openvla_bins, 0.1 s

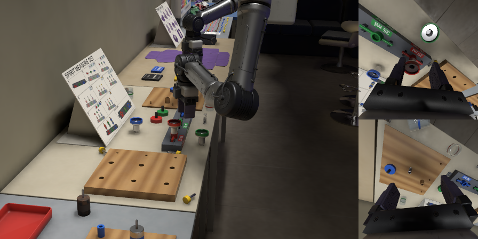R 57 -261 2099, -2 93 36, 45 33 -83, 94. L 25 -28 1655, -3 93 36, 33 35 -88, 55. Base. Camera 701, 2 -93 -36

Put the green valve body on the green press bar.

128 128 128 128 128 128 255 141 134 130 128 143 134 193 128 128 128
